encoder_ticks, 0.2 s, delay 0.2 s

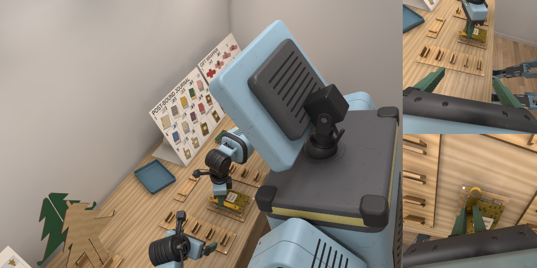R joints 76 35 -81 111 63 -91 47, 396 -129 46, -1 0 -100, 46 -89 -1, 15. L joints 46 46 -41 124 -98 70 -36, 367 105 133, 0 -70 -71, -100 0 1, 110. Torso joints 472. Base. Camera 21 598 1056, 40 -66 -64, -89 -46 -7
2913,2444,1131,3314,2767,1018,2579,15,2569,2576,1585,3459,929,2850,1639,110,472,0,0,2048

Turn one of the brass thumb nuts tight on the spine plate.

2873,2438,1179,3312,2746,987,2856,0,2568,2576,1585,3459,929,2850,1638,110,473,0,0,2048
